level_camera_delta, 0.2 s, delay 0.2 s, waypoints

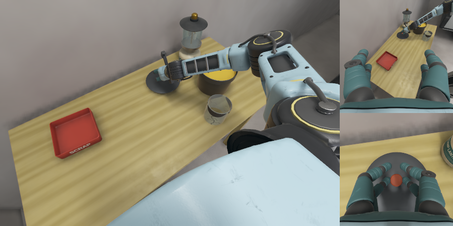R -40 580 605, -32 70 64, 90 0 45, 16, tips 19 -17 131, 19 15 130, -19 21 132, -19 -21 132. L -399 183 14, 36 47 81, 90 5 -43, 112, tips 19 66 131, 19 -66 131, -19 -66 131, -19 66 131. Base. Head -35 58. Camera 632, 0 85 53, 100 0 0

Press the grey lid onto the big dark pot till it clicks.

R500448500500499499504t500499501i500503501m500495499r500504500 L500500500500500500500
